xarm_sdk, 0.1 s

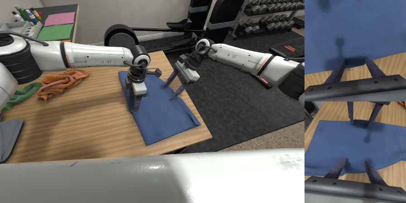R 517 -119 838, -14 45 -88, 96 30 0, 76. L 456 75 835, -6 20 -98, -96 -29 0, 75. Base. Head -3 57. Camera 140 -4 1329, 54 -3 -84, -5 -100 0
right.set_servo_cartesian([516.6, -119.4, 838.1, -179.8, -28.2, 107.1])
right.set_gripper_position(508)
left.set_servo_cartesian([456.3, 75.5, 835.5, 179.9, 12.3, -73.1])
left.set_gripper_position(499)
base.move(0.0, 0.0, 0.0)
head.move(-2.9, 57.3)

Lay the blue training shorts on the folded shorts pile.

right.set_servo_cartesian([516.6, -119.4, 829.1, -179.9, -28.2, 107.2])
left.set_servo_cartesian([456.2, 75.5, 827.5, 179.9, 12.2, -73.1])
